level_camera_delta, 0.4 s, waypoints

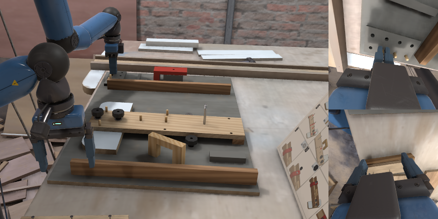R -197 464 648, 6 100 0, 99 -6 9, 90. L -201 565 1445, 0 100 0, 2 0 -100, 7. Base. Camera 1411, 1 46 89, 100 -2 0

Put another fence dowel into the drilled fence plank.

R500500500 L520454458500500500493 B500500500
